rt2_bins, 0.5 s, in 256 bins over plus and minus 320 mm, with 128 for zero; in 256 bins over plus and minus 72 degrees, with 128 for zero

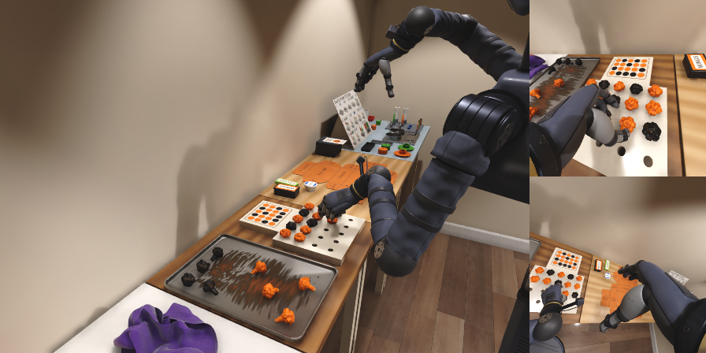R 440 33 476, 0 0 -100, 100 0 0, 96, tips 15 -12 123, 21 106 124, 4 106 125, -13 107 122, -28 104 102. L 483 134 70, 35 -23 -91, -56 -83 0, 30, tips 15 -16 124, 15 -78 126, 7 -44 73, -10 -41 63, -22 -40 58. Base. Camera -187 1017 673, 69 -60 -40, -66 -75 1

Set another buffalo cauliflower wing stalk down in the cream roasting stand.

0 128 128 128 128 128 128 0 128 128 128 128 128 128 128 128 128 128 128 128 128 128 128 125 171 140 157 166 83 173 128 128 128 128 128 128 128 128 128 128 128 129 128 128 128 128 128 128
